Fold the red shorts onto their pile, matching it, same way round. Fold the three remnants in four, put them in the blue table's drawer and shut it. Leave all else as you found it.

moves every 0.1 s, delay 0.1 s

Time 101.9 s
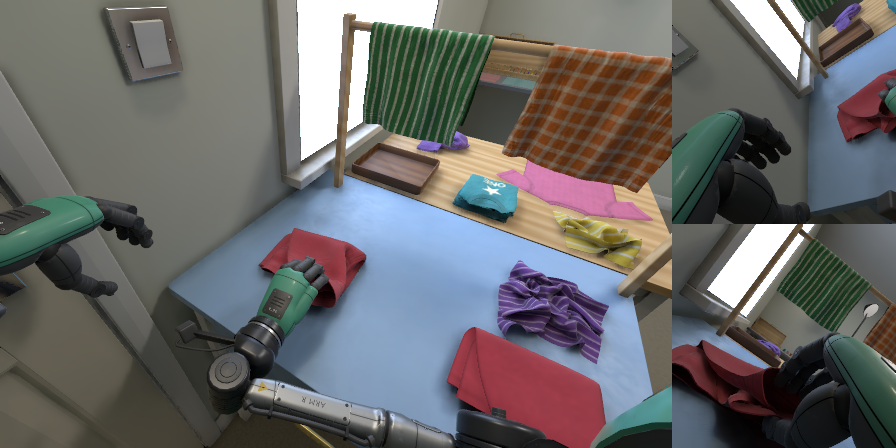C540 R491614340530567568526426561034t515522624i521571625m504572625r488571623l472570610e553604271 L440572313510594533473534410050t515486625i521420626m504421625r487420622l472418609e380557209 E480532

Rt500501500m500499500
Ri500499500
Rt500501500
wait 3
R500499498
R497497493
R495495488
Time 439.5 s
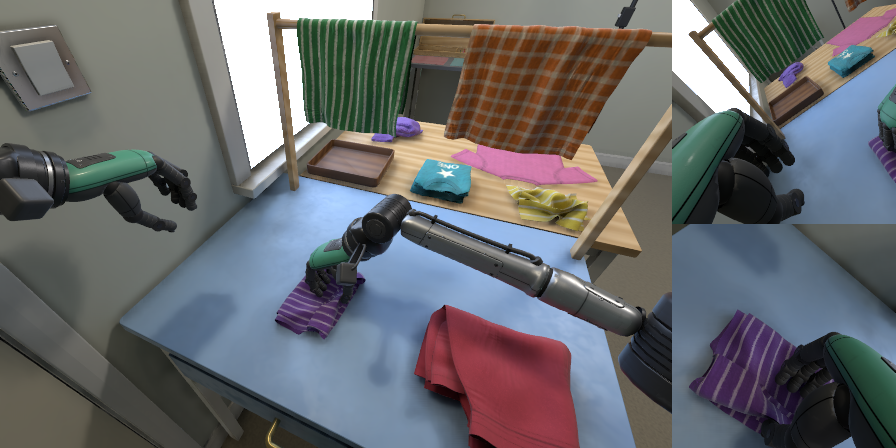C540 R498619338508599493412510546037t515521624i521572625m504573626r488573621l472574609e582566281 L443567335525593525456534417024t515473624i521434625m504433625r488433621l473431609e403592250 E506532

hold
hold
R500502500500500499500
R501503499499500498500
R504502498499500498500
R507501497499500498500
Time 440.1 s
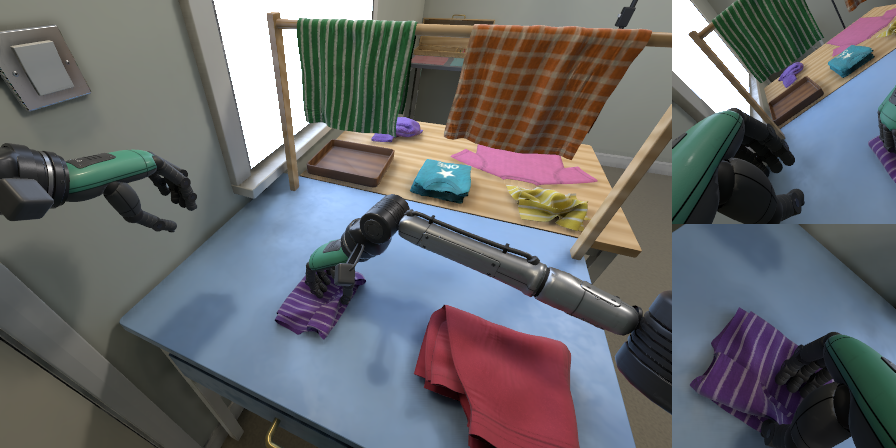C540 R498620338509599492412512546037t515521624i521572625m504573626r488573621l472574609e582566281 L443567335525593525456534417024t515473624i521434625m504433625r488433621l473431609e403592250 E506532

R509500495e507496499
R510500494
R511500494
R511500494
R511499495
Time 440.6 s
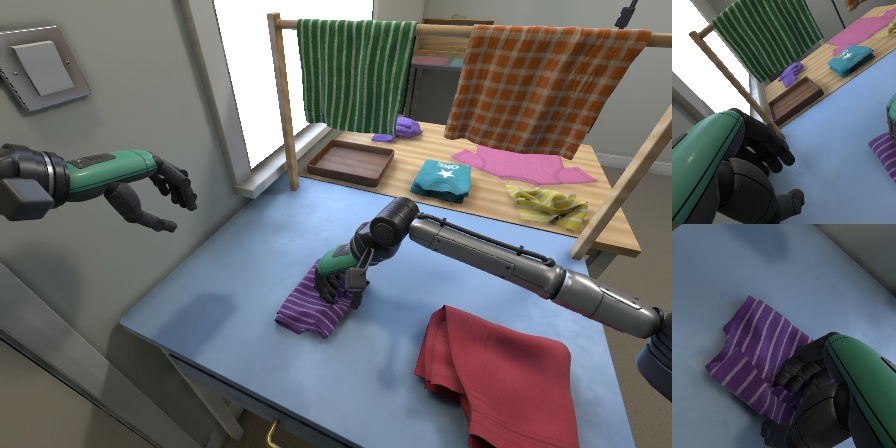C540 R503621336511599491412514545037t515521624i521572625m504573626r488573621l472574609e586566279 L443567335525593525456534417024t515473624i521434625m504433625r488433621l473431609e403592250 E506532

R511500494
R511500494
R511499494
R511499494
R511499494
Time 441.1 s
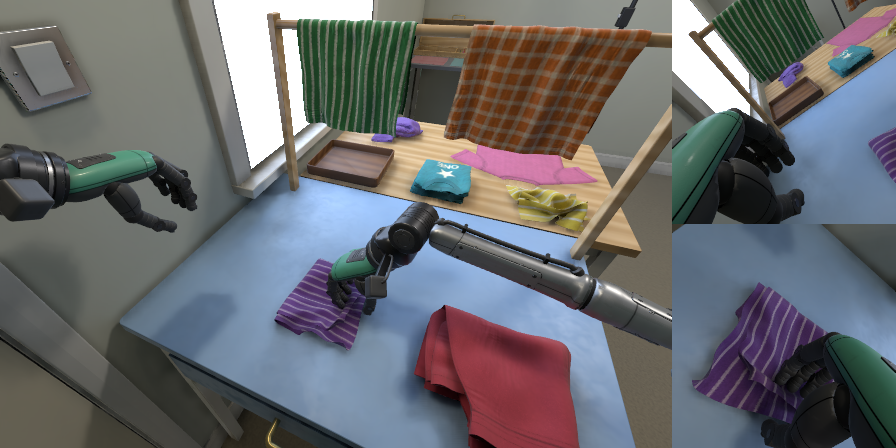C540 R509620332511599491412514545037t515521624i521572625m504573626r488573621l472574609e592566276 L443567335525593525456534417024t515473624i521434625m504433625r488433621l473431609e403592250 E506532

R511497494500500501500
R511495495
R509490495501500502500
R506484496501500503500
R504477498502500504500
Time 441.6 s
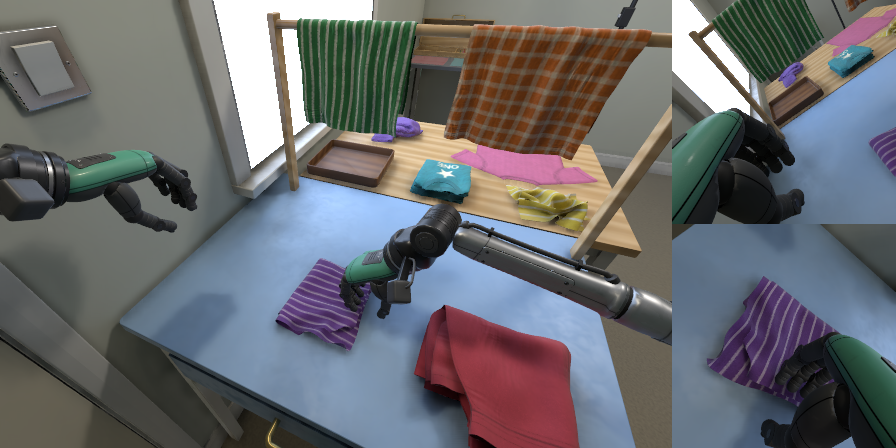C540 R515618330509599492412512546037t515521624i521572625m504573626r488573621l472574609e598565272 L443567335525593525456534417024t515473624i521434625m504433625r488433621l473431609e403592250 E506532

R501471499503500505500
R497468501503500506500
R494469503502500505500e503490502
R495480502501500503500
R498493501
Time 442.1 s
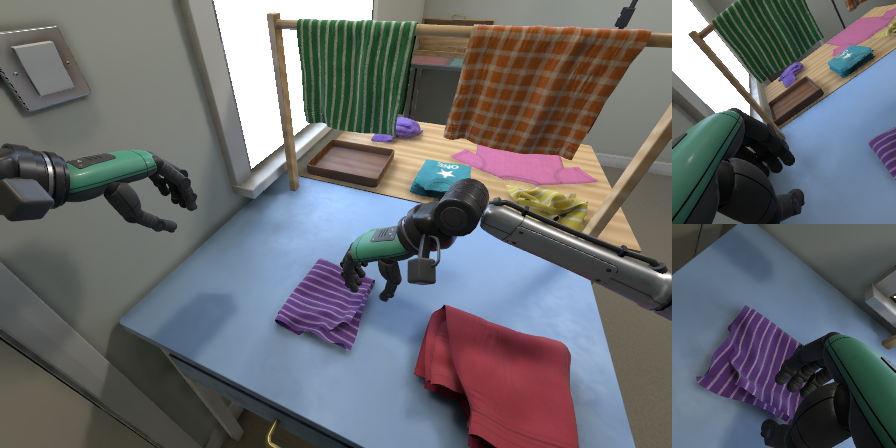C540 R514603330500600497411501546037t515521624i521572625m504573626r488573621l472574609e602561271 L443567335525593525456534417024t515473624i521434625m504433625r488433621l473431609e403592250 E506532

hold
hold
R493504503499500498500
R485508507498500496500
R481509509498500495500
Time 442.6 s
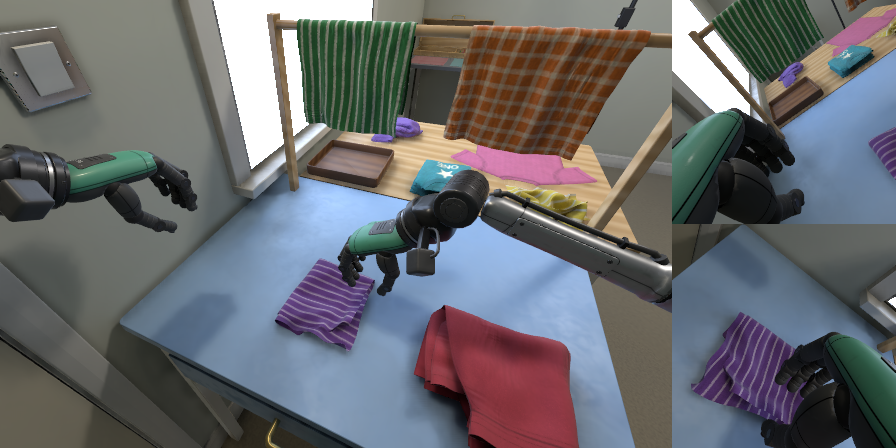C540 R512602331500600497411502546037t515521624i521572625m504573626r488573621l472574609e601561272 L443567335525593525456534417024t515473624i521434625m504433625r488433621l473431609e403592250 E506532

R482509510498500495500
R483509509498500496500
R483509509498500496500
R485510508498500496500
R487511506499500496500
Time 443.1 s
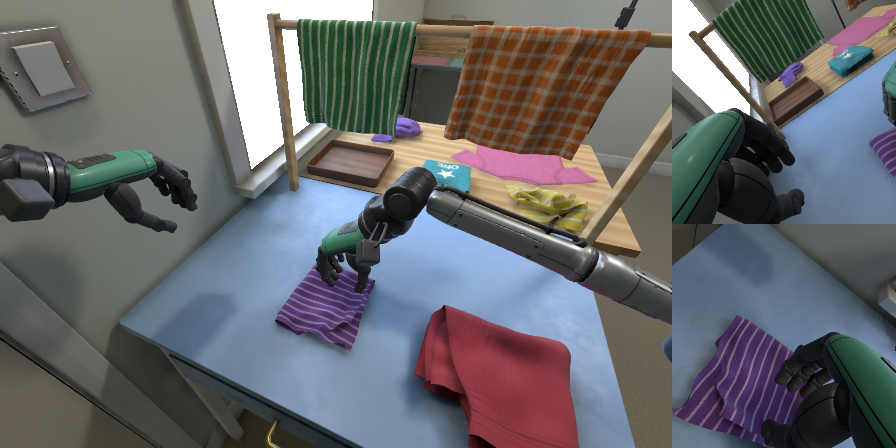C540 R503607336509599492412511546037t515521624i521572625m504573626r488573621l472574609e588561280 L443567335525593525456534417024t515473624i521434625m504433625r488433621l473431609e403592250 E506532

R488512506499500497500
R489512506499500497500
R489512506499500497500
R489511505499500497500
R492509503
